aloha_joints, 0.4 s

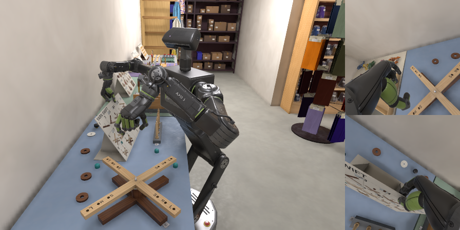R joints 91 91 -81 121 -86 99 -109, 305 -377 251, -44 38 -82, 62 -53 -58, 0, tips 15 42 123, 23 55 125, 6 55 124, -10 41 57, -21 40 52. L joints 80 59 -46 117 70 -102 48, 459 268 376, 0 0 -100, -100 0 0, 38, tips 15 -11 114, 15 -83 115, 6 -43 74, -10 -40 66, -21 -39 59. Torso joints 461. Base. Camera 737 939 772, -51 -75 -42, -83 56 1
[1.399, 1.024, -0.798, 2.048, 1.228, -1.773, 0.830, 0.39, 0.015, -0.011, 0.114, 0.015, -0.083, 0.115, 0.006, -0.043, 0.074, -0.010, -0.040, 0.066, -0.021, -0.039, 0.059, 1.593, 1.581, -1.405, 2.112, -1.503, 1.721, -1.897, 0.00, 0.015, 0.042, 0.123, 0.023, 0.055, 0.125, 0.006, 0.055, 0.124, -0.010, 0.041, 0.057, -0.021, 0.040, 0.052, 0.461, 0.000, 0.000, 0.000]

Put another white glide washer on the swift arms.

[1.399, 1.024, -0.798, 2.047, 1.228, -1.773, 0.829, 0.40, 0.015, -0.011, 0.114, 0.015, -0.083, 0.115, 0.006, -0.043, 0.073, -0.010, -0.040, 0.066, -0.021, -0.039, 0.059, 1.591, 1.639, -1.389, 2.212, -1.472, 1.728, -1.734, 0.00, 0.017, 0.061, 0.115, 0.021, 0.045, 0.121, 0.005, 0.048, 0.120, -0.010, 0.042, 0.056, -0.021, 0.040, 0.052, 0.462, 0.000, 0.000, 0.000]
